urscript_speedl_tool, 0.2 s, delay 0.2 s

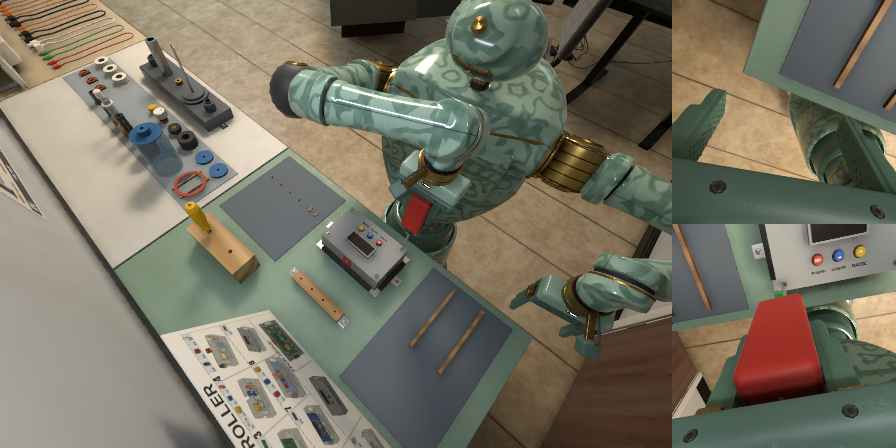R 169 510 331, 1 100 0, -74 0 67, 42. L 420 630 151, 0 100 0, -83 1 56, 90. Base. Camera 1616, 0 86 51, 100 0 0

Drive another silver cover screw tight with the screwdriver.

speedl(in_tool([-0.002, -0.001, 0.029, 0.00, 0.04, 0.00]), a=5) # right
rq_move(181) # right
speedl(in_tool([0.000, 0.000, 0.000, 0.00, 0.00, 0.00]), a=5) # left
rq_move(46) # left
set_base([0.000, 0.000, 0.00])
